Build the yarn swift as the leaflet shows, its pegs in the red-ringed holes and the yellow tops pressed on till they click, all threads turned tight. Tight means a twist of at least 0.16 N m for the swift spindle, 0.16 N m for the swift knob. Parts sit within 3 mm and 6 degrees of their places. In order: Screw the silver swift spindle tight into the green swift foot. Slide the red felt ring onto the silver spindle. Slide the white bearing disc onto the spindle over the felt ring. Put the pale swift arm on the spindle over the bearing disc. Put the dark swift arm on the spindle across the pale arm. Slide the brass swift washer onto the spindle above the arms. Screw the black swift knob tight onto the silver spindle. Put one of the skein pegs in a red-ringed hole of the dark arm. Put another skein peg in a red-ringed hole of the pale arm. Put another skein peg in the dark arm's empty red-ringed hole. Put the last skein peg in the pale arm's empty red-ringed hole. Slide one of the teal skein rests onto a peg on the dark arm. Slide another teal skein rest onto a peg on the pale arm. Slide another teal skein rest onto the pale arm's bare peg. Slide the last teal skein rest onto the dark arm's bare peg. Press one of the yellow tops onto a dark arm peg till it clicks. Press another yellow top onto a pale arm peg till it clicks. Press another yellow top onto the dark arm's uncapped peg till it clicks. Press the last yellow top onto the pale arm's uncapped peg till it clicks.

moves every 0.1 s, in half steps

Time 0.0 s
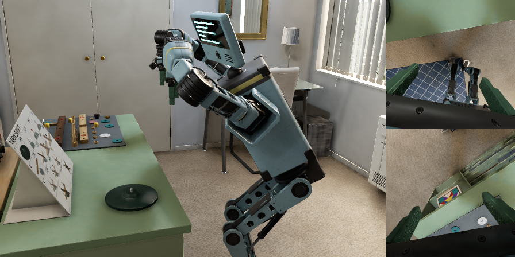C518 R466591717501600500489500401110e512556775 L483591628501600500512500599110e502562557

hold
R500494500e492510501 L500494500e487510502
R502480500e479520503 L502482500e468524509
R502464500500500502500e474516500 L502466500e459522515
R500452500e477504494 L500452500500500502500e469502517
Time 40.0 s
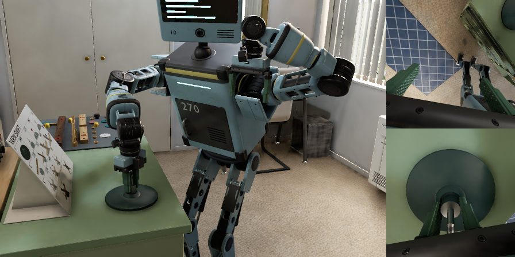C518 R449648543500600500562500578031e430572614 L544567543500600500423500563110e612549544

R500500500498562500500
hold
R500500500498504500500
hold
R500500500500500502500
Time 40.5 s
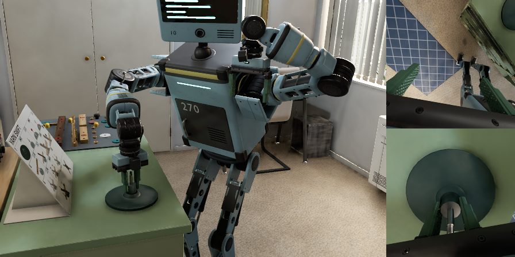C518 R449648543500600500582500558031e430571614 L544567543500600500423500563110e612549544

hold
hold
R500500500500466502510
R500500500500428502509
R500500500500404502500
R500500500500394502500
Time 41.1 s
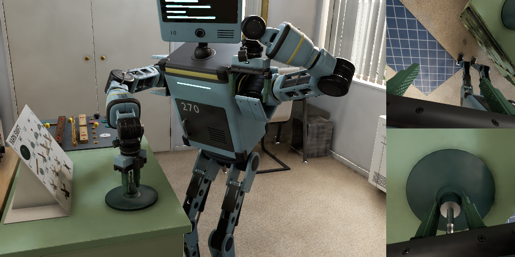C518 R449648543500600500549500587040e429572615 L544567543500600500423500563110e612549544

R500502500500390500500
R498502500500388502500
R500500500500388502500
R500500500502388502500
R500500500502388500500
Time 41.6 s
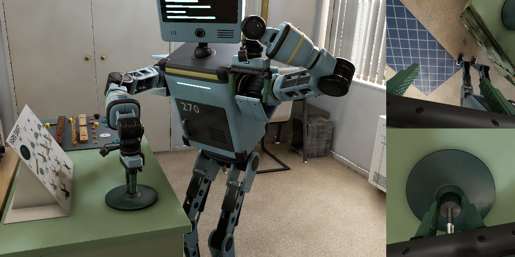C518 R449648543500600500459500591040e429574615 L544567543500600500423500563110e612549544

R500500500500388500500
R500500500500388500500
R502500500500388500500
R500500500500388502500
R500500500500388502500
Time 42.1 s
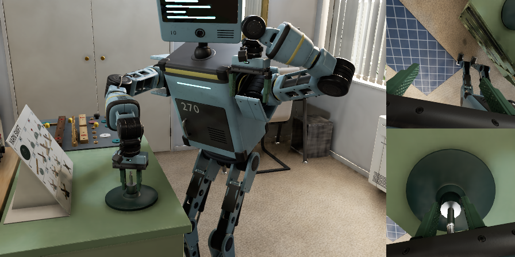C518 R449648543500600500400500501040e428576615 L544567543500600500423500563110e612549544

R500500500500386500500
R498500500502386500500
R498500500502388502500e504496499
R502500498500388502500
R502500500500388500500
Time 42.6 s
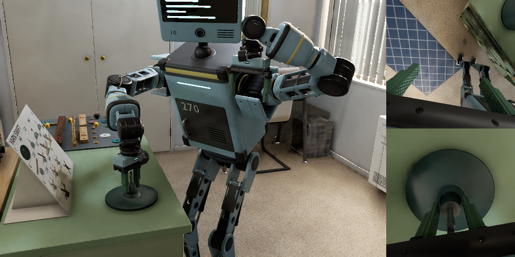C518 R449647543499600500449499414040e428576615 L544567543500600500423500563110e612549544

R500502502502388500500
R498500500500388500500
R500498498500388500500
R500500500500386502500
R500500500500392502500
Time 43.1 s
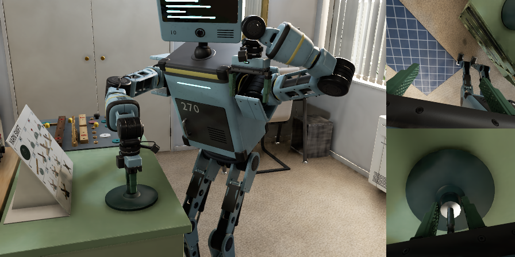C518 R449648543500600499549500413040e428578616 L544567543500600500423500563110e612549544

R500500500502418500500
R500500500502448500500
R500500500500474500500
R500500500
hold
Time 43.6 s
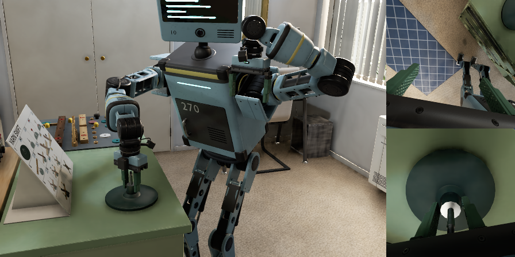C518 R449648543500600500582500442040e428579616 L544567543500600500423500563110e612549544

R500500500500502500480
hold
hold
hold
R500500500500506500500
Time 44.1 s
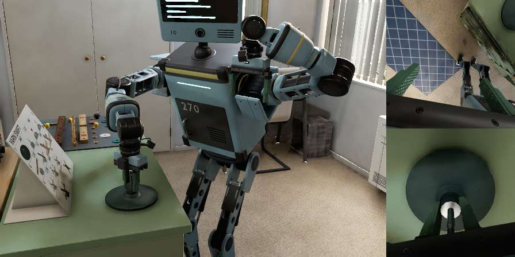C518 R449648543500600500581500442031e428579616 L544567543500600500423500563110e612549544

R500500500500544500500
R500500500500584500500
R500500500500602500500
R500500500500604498500
R500500500498606498500
